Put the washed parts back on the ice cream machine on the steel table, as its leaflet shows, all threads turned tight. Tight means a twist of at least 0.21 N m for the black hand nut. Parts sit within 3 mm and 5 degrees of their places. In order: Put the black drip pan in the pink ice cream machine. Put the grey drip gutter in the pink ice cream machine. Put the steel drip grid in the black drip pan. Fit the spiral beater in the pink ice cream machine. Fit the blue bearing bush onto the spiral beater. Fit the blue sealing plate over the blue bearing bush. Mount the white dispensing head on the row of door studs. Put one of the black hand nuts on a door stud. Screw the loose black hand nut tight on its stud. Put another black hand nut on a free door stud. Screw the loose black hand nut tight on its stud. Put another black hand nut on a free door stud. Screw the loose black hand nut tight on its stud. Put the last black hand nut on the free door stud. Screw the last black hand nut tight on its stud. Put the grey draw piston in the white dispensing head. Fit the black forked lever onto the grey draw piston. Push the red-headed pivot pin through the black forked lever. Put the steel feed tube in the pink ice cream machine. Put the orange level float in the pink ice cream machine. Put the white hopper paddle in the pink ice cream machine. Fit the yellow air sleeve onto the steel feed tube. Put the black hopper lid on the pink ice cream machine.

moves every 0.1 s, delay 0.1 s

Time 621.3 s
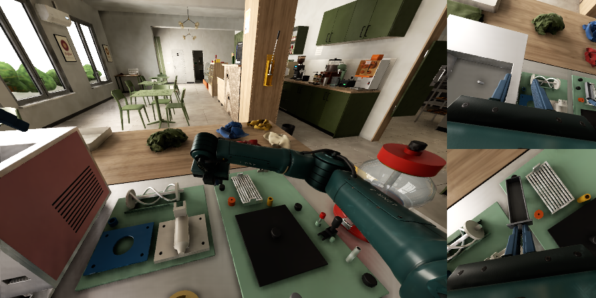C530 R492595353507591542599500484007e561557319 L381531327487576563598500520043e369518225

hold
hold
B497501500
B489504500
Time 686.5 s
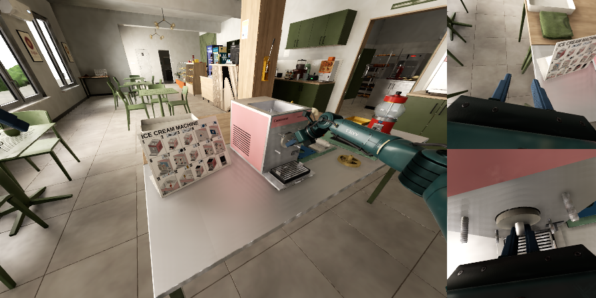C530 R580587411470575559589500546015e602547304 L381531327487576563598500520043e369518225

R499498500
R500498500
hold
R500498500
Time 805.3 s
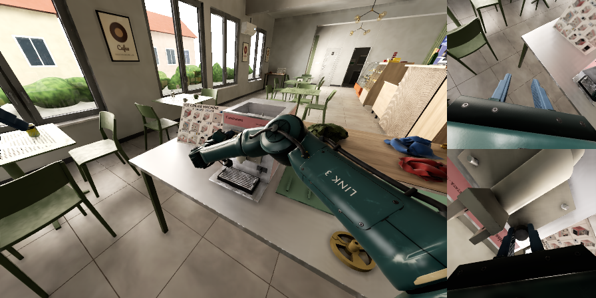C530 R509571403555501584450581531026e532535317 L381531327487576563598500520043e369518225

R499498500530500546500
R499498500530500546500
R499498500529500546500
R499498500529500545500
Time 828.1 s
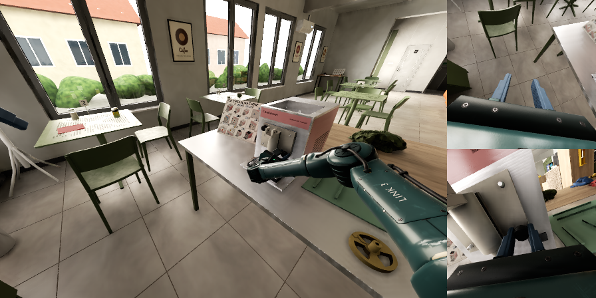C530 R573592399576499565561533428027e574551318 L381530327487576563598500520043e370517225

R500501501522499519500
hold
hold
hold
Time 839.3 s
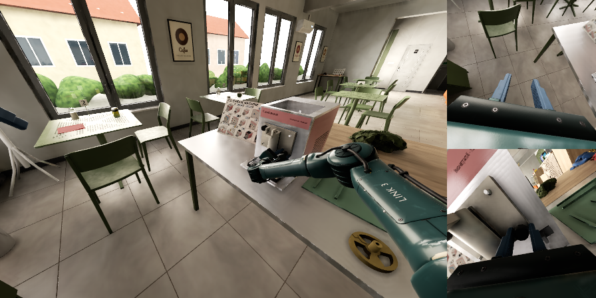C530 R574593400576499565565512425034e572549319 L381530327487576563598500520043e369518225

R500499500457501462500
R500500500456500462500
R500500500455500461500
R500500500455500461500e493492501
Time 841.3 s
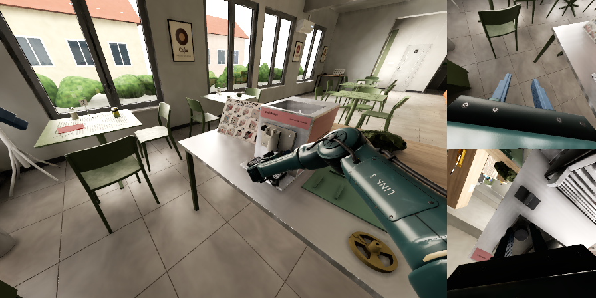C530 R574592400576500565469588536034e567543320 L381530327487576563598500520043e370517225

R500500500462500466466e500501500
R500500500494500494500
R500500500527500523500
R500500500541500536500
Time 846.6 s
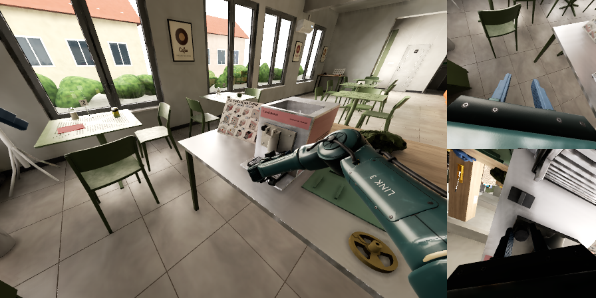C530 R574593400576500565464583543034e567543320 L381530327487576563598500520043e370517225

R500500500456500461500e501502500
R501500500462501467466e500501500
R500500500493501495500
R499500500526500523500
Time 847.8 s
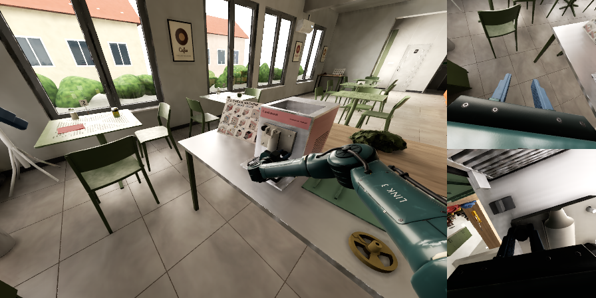C530 R574593400576500565439469572027e574552318 L381530327487576563598500520043e369517225

R499500500544500538500
R499500500545500539500
R499500500544500538500
R499500500544500538500
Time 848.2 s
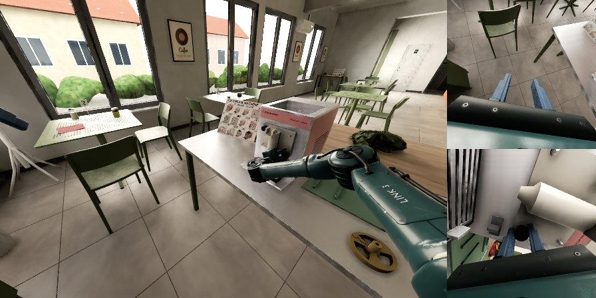C530 R574593400576500565477407527027e575552318 L381530327487576563598500520043e369517225

R499500500545500539500
R499500500544500538500
R499500500544500538500
R499500500545500539500
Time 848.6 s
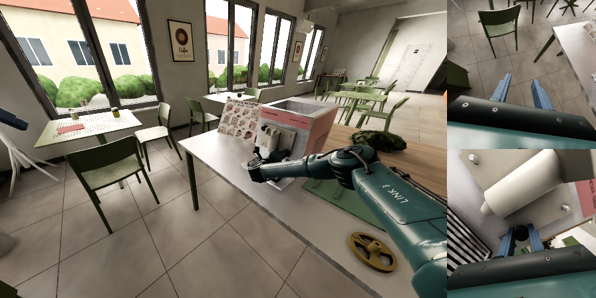C530 R574593400576500565533413462027e575552318 L381530327487576563598500520043e369517225

R499500500545500539500
R499500500544500538500
R499500500544500538500
R499500500545500539500
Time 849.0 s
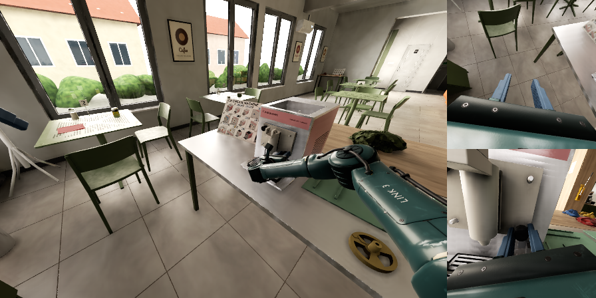C530 R575593400576500565565496424027e575552318 L381530327487576563598500520043e369517225

R499500500544500539500
R499500500541500535500
R499500500526500523500
R499500500509500508500
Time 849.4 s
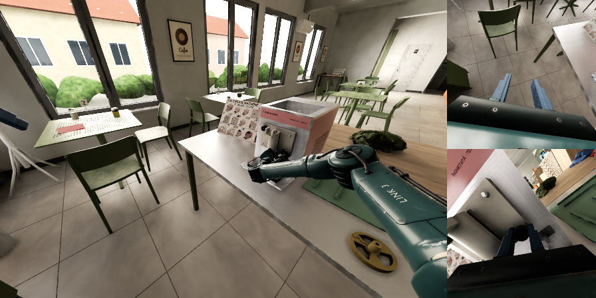C530 R575593400576499565555555437027e574552318 L381530327487576563598500520043e369517225

hold
hold
R499500500481500484510
R499500500463501468507e490487503
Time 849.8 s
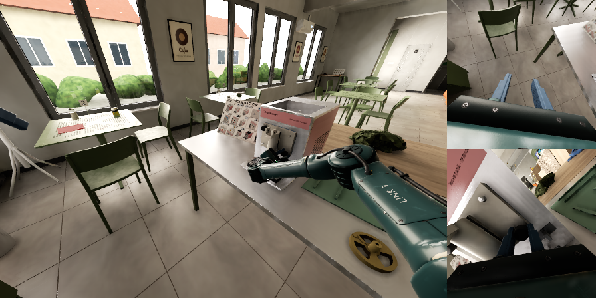C530 R574593400576500565559545432029e574551318 L381530327487576563598500520043e369517225

R500500500457501462500
R501500500457501463500
R501500500457501463500
R500499500457500463500
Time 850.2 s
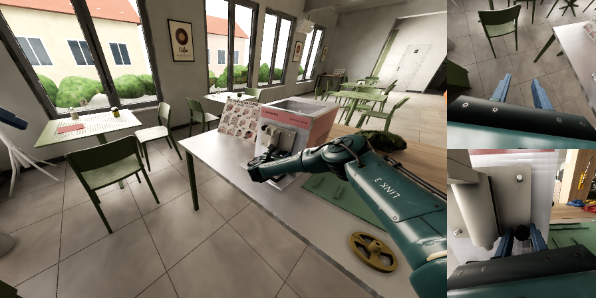C530 R574592400576499565559461430034e569546319 L381530327487576563598500520043e369517225

R500500500457500463500e493494502
R500500500458500463500e499498500
R501501499457501463500e498499500
R501500499457501463500e500499500
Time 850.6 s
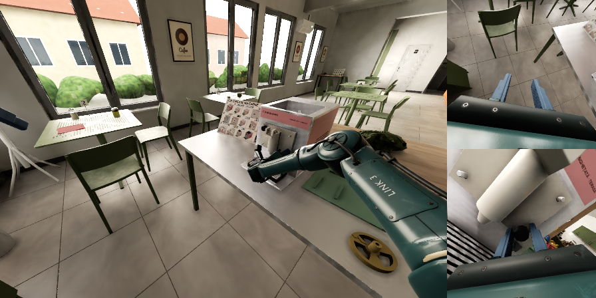C530 R574593400576499565519405477034e567544320 L381530327487576563598500520043e369517225

R500499500457500462500e502501500
R500500500458500463500e500500500
R500501500457500463500e500499500
R499500501457500463500e500500500
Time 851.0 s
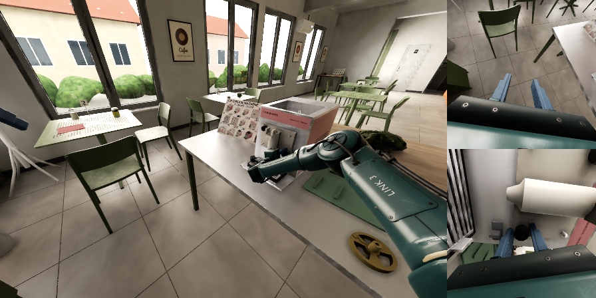C530 R574593400576499565459422547034e567544320 L381531327487576563598500520043e369517225

R500500500457501462500e500501500
R500500500457501463500e499500500
R500500500457500463500e501499500
R500500500457500463500e501500500
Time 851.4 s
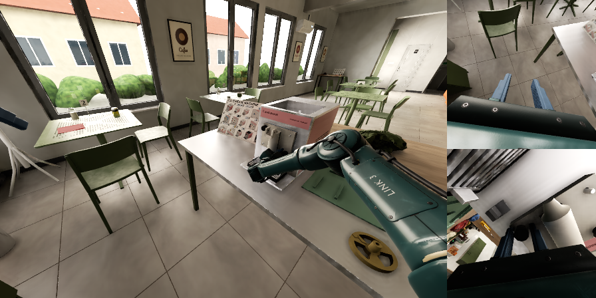C530 R574592400576499565435485575034e567544320 L381530327487576563598500520043e370517225

R500500500457500462500e501501500
R500500500457500462500e501500500
R500499500457501462500e501501500
R500500500458501463500e499501500
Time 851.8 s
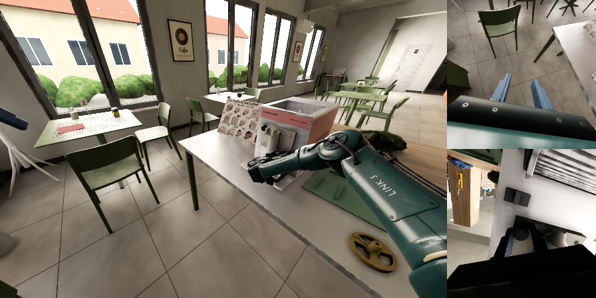C530 R574593400576499565452567557034e567544320 L381531327487576563598500520043e369517225

R500501500458500463500e499499500
R500500500457500463500e501499500
R500500500457501463500
R501500500463501467467
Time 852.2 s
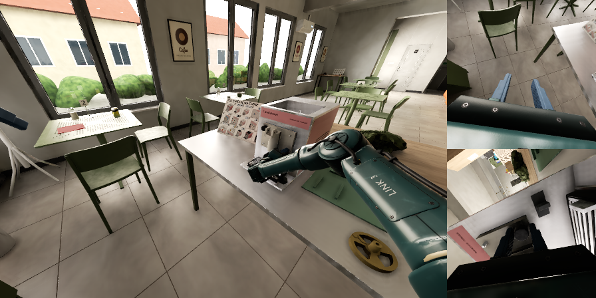C530 R574593400576500565507599492034e566543320 L381530327487576563598500520043e369517225

R499499500493500493500
R500500500524500521500
R500500500538500534500
R500500500540499536500e514512497 Le500501500
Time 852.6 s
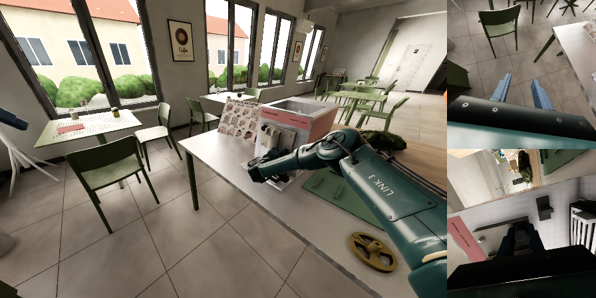C530 R574593400576499565485597518027e567544320 L381530327487576563598500520043e369517225

R500500500541499536500
R500500500540499536500
R499500500541499536500
R499500500541499536500
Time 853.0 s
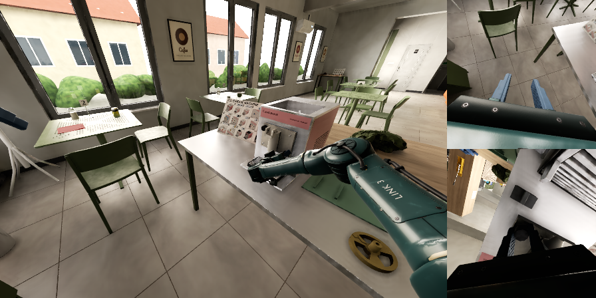C530 R575592400576499565444549567027e572549318 L381530327487576563598500520043e369517225

R499500500540499536500
R500500500540499535500
R500500500541499535500
R499500500541499535500
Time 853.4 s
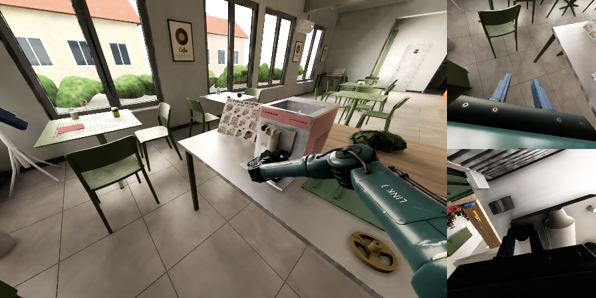C530 R575592400576499565438469573027e574552318 L381530327487576563598500520043e369517225

R499500500541499535500
R499500500542499536500
R499500500542499535500
R499500500539499533500
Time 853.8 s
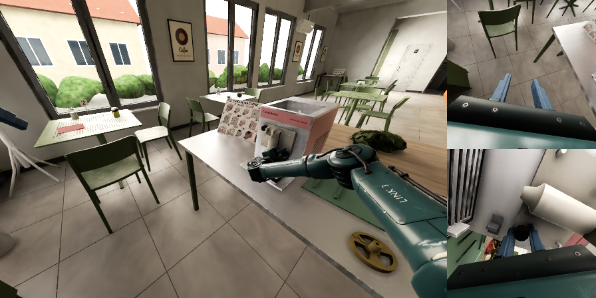C530 R575592400576500565473409532027e574552318 L381530327487576563598500520043e369517225

R499500500524499520500
hold
hold
R499500500501500500500
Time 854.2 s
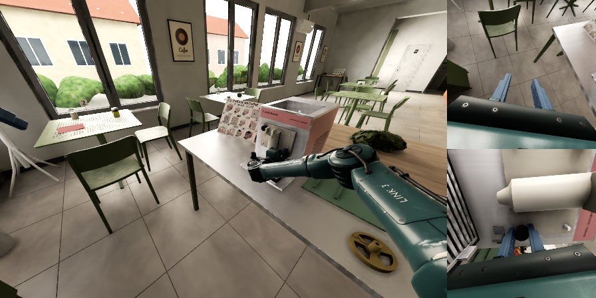C530 R575592400576500565490401512027e574552318 L381530327487576563598500520043e369517225

hold
hold
R499500500508500506500
R499500500516500513500
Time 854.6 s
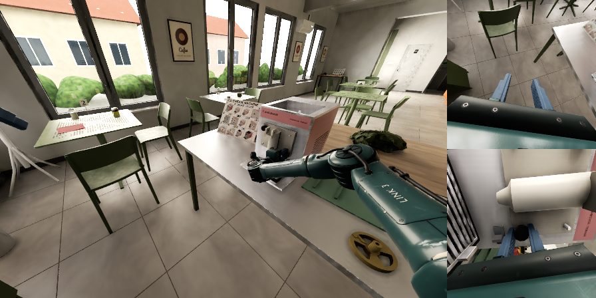C530 R575592400576500565497400503027e574552318 L381530327487576563598500520043e369517225

R499500500519500515500
R499500500518500515500
R499500500514500511500
R500500500497500497500
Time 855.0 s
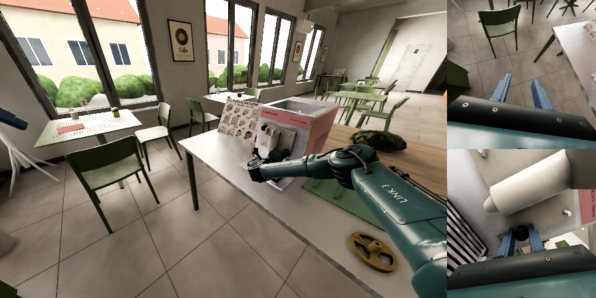C530 R575592400576500565515403482027e574552318 L381530327487576563598500520043e369517225

hold
hold
hold
hold
R500500500506500506500
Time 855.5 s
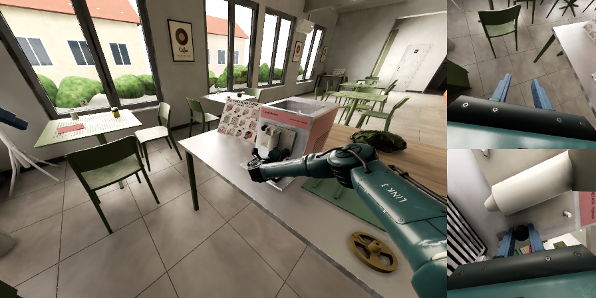C530 R575592400576500565510401489027e574551318 L381530327487576563598500520043e369517225

R500500500513500512500
R500500500516500514500
R500500500516500514500
R500500500517500515500
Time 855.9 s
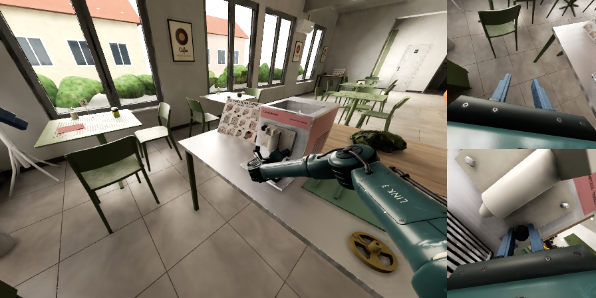C530 R575592400576500565529411466027e575552318 L381530327487576563598500520043e370517225

R500500500516500514500
R500500500513500511500
R500500500509500507500
R500500500506500505500
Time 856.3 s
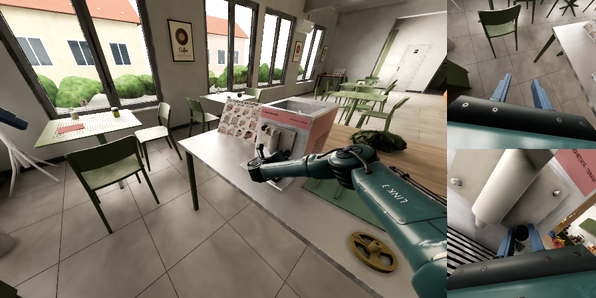C530 R575592400576500565540421453027e574552318 L381530327487576563598500520043e369517225

R500500500505500505500
R500500500506500505500
R500500500506500505500
hold
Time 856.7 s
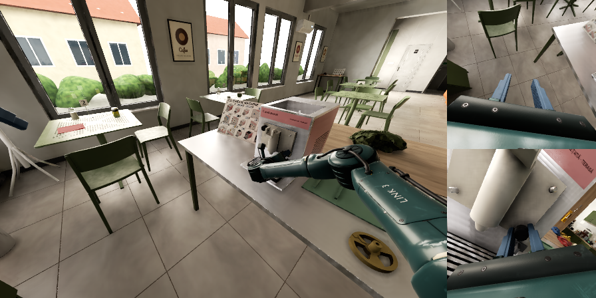C530 R575592400576500565545428447027e574552318 L381530327487576563598500520043e369517225

hold
hold
R500500500505500505500
R500500500509500508500
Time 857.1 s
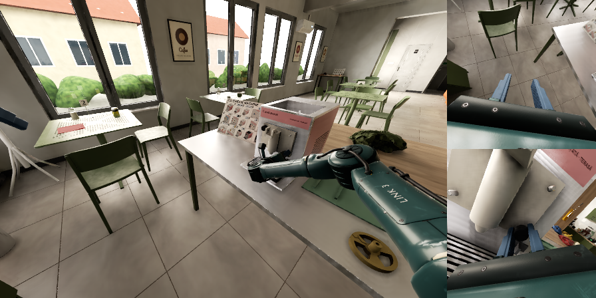C530 R575592400576500565547431445027e575552318 L381530327487576563598500520043e369517225

R500500500507500506500
hold
hold
R500500500506500505500
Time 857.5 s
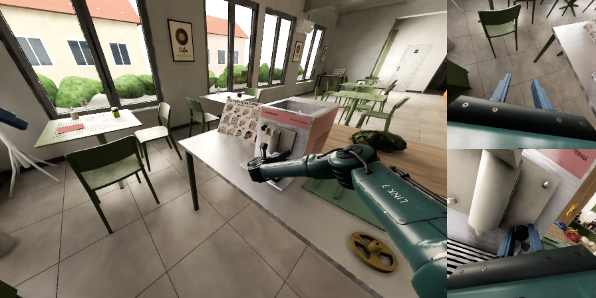C530 R575593400576500565551438440026e575552318 L381530327487576563598500520043e369517225

R500500500510500509500
R500500500507500506500
R500500500503500503500
hold
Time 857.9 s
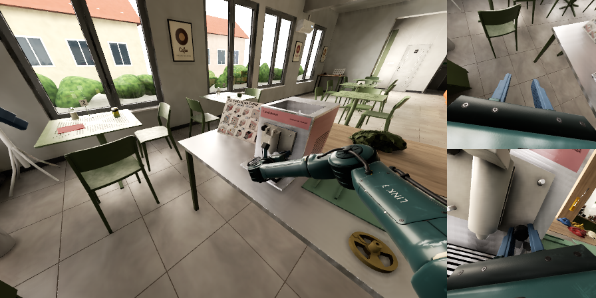C530 R575593400576500565555446436026e575552318 L381530327487576563598500520043e369517225

hold
R500500500501500501510
hold
hold
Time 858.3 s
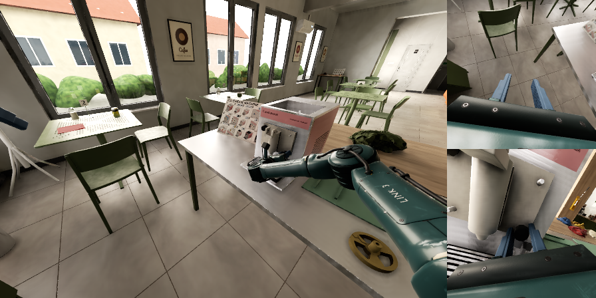C530 R575592400576500565555447435036e574552318 L381530327487576563598500520043e369517225

hold
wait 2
R491500493e497497501
R483500485e492491503
R479499482e489490504
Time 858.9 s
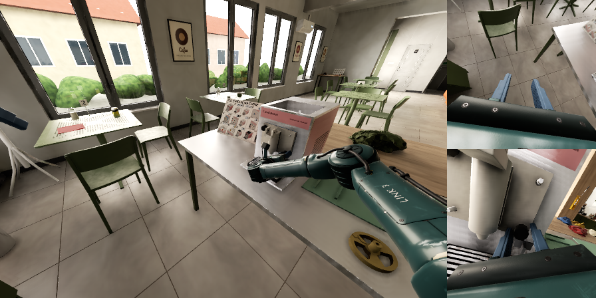C530 R572593398576500565555447435036e573550318 L381530327487576563598500520043e369517225

R482499482e493492502
R494502483499503505500e502497500
R508503483497506511503
R527504483496510519500
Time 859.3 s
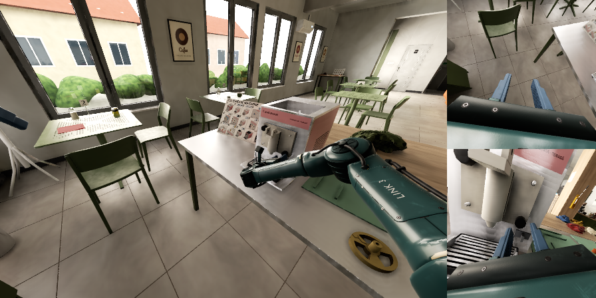C530 R567593390578505563556449434037e575547318 L381530327487576563598500520043e370517225

R541505483495514525500
R547506482495515528500
R546506482495515528503
R544506482495515528500
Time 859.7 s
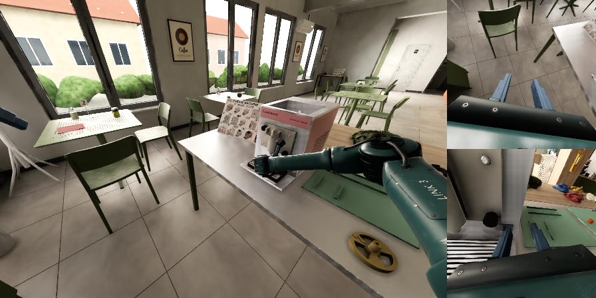C530 R587596381579544543558469425042e594544310 L381530327487576563598500520043e369517225

R544505482495515528500
R543505482495515528500
R543505482495515528504
R542504482495514528500
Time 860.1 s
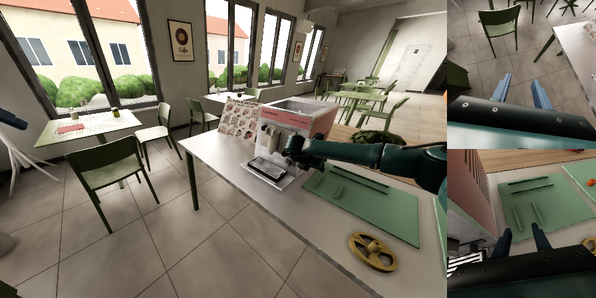C530 R606598373560577522549487414046e610543297 L381530327487576563598500520043e369517225

R541503482495515528500
R540503483495515528500
R539503483495514528504
R540502483495515528500
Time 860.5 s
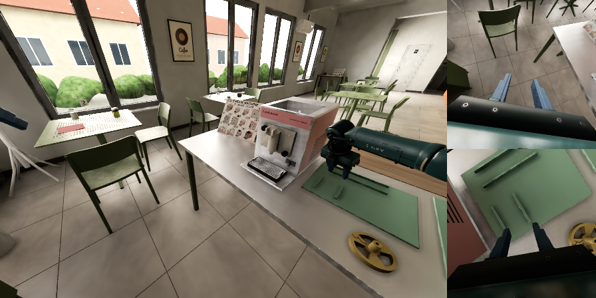C530 R622599366529595508534497406050e618543288 L381530327487576563598500520043e369517225

R536500485496514525500
R522499491498508516500
hold
R500500500
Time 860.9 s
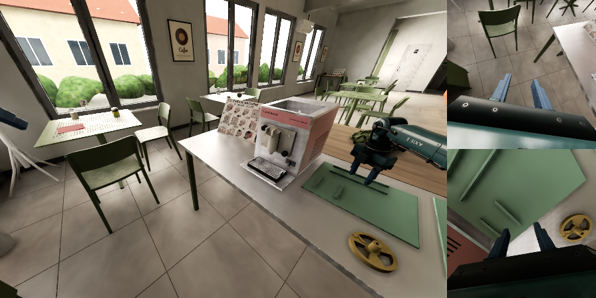C530 R634599361499600501520501402050e618544288 L381530327487576563598500520043e369517225

hold
hold
hold
hold
R501500500499500500500
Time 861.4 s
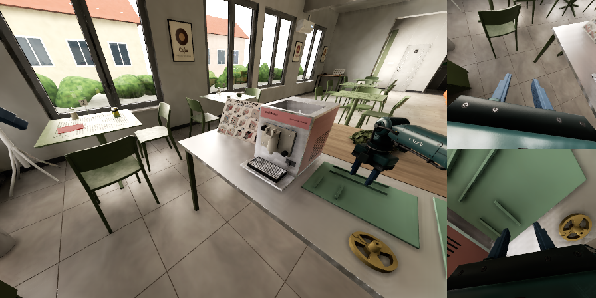C530 R634599361500600501520501402050e618544288 L381530327487576563598500520043e369517225

hold
hold
hold
B501499497
B504497490
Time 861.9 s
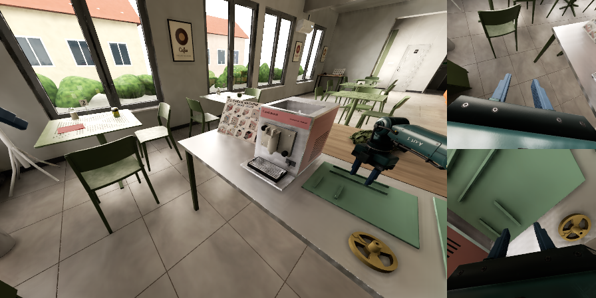C530 R634599361500600500520500402050e618544288 L381530327487576563598500520043e370517225

B508494479
B513491467
B517488457
B520485448
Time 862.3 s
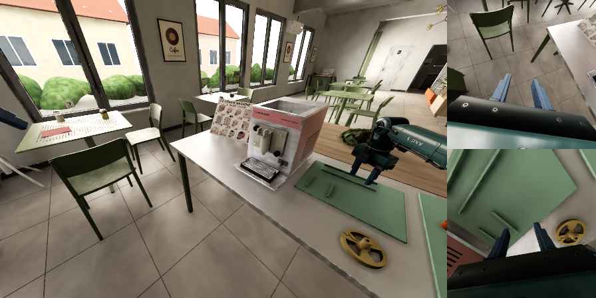C530 R634599361500600500520500402050e618544288 L381530327487576563598500520043e370517225

B523482441
B525480433
B527478429
B528477425
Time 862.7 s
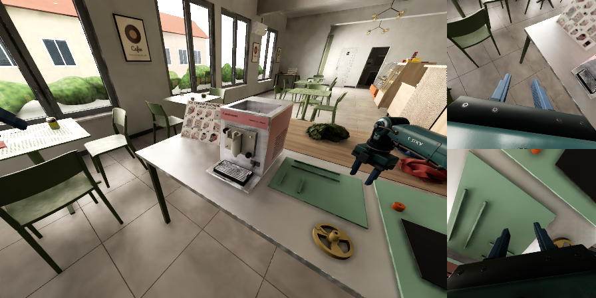C530 R634599361500600500520500402050e620544287 L381530327487576563598500520043e371517231

B529477424
B528477423
B528477424
B527478428
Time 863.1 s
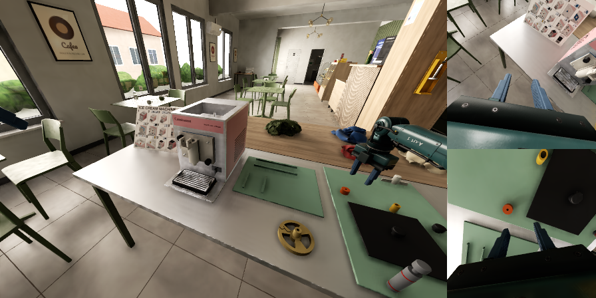C530 R634599361500600500520500402050e620544286 L381530327487577563598500520043e371517231

B526480433
B523482439
B520484446
B517487455
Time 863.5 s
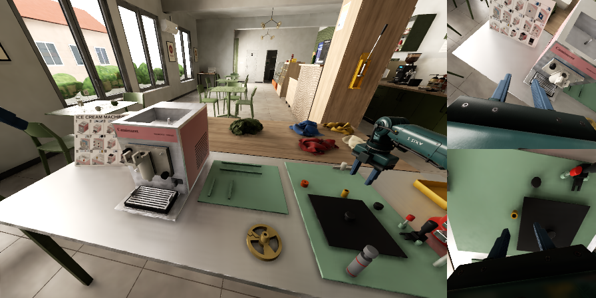C530 R634599361500600500520500402050e617544288 L381530327486577563598500520043e370517225

B513491466
B509494477
B505497487
hold
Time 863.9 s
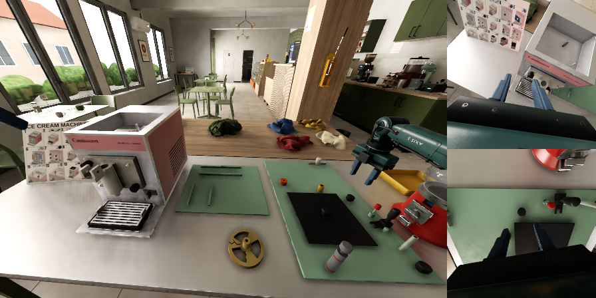C530 R634599361500600500520500402050e618544288 L381530327486577563598500520043e370517225

hold
hold
hold
hold
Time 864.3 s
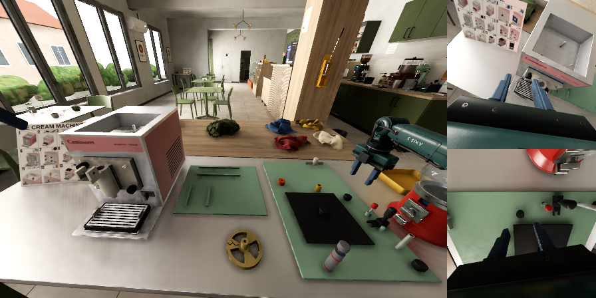C530 R634599361500600500520500402050e618544288 L381530327487576563598500520043e370517225

R499513501
R499527502
R499533502
R499530502
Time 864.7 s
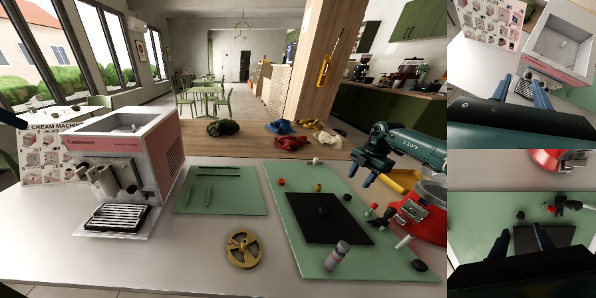C530 R634609362500600500520500402050e617547289 L381530327487576563598500520043e369517225

R499517501
R499505500
hold
hold
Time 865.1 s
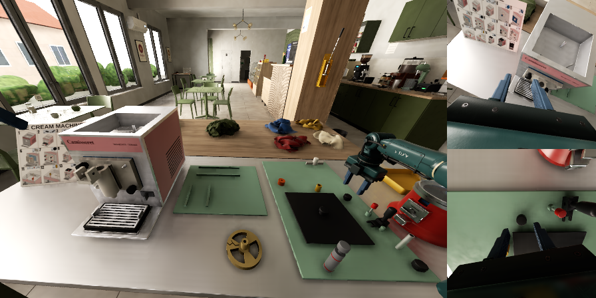C530 R633613362500600500520500402050e616548290 L381530327487576563598500520043e369517225

hold
hold
hold
R499499500
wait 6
R501511500
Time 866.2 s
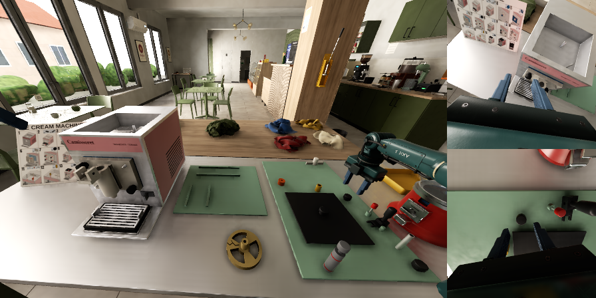C530 R633613362500600500520500402050e616548290 L381530327487576563598500520043e369517225

R502522501501499500500
R503525501
R502521500
R501517500
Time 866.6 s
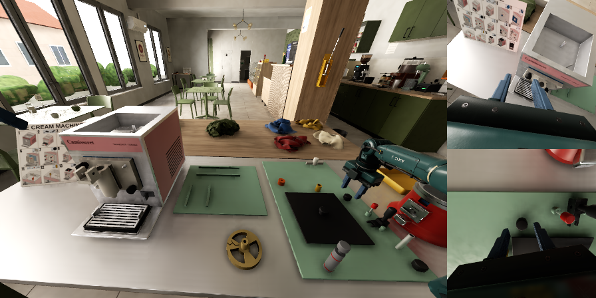C530 R634622362500600501521501402050e615552291 L381530327487576563598500520043e369517225

R500513500
R500511500
R500510500
R500507500
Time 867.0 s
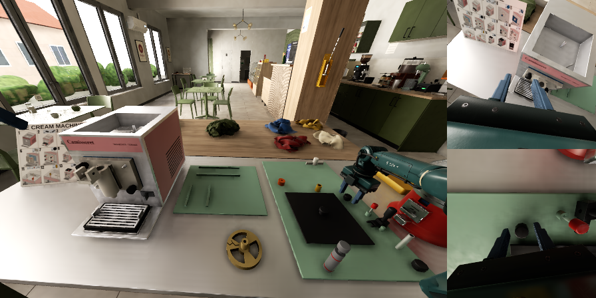C530 R634627362500600501521501402050e614554292 L381530327487576563598500520043e369517225

hold
hold
R500499500500500500460
R500500500500500500460
